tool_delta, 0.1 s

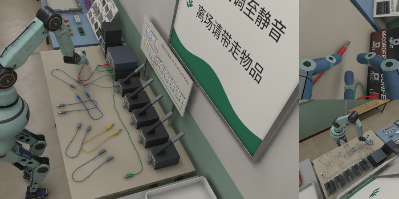R -298 1296 1721, 17 58 80, 90 -42 11, 32, tips 0 -24 146, 21 12 146, -21 12 146. Base. Camera 1358, 9 69 72, 99 -13 0

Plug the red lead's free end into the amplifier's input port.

R500486519506503497499t500500500i500500500m500500500 B500500500
